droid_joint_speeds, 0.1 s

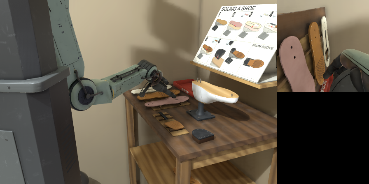R joints 31 4 92 20 -40 -86, 617 -299 843, 36 -67 -65, 88 48 0, 51, tips 20 8 149, 19 104 150, 8 52 90, -14 49 80. Torso joints 693. Camera -494 -342 1236, 93 16 -33, 16 -99 -3

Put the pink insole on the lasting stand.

[-0.05, -0.07, -0.03, -0.02, 0.12, 0.01, 0.55, 0.000, 0.000, 0.000, 0.000, 0.000, 0.000, 0.000, 0.000, 0.000, 0.000, 0.000, 0.000, 0.000]
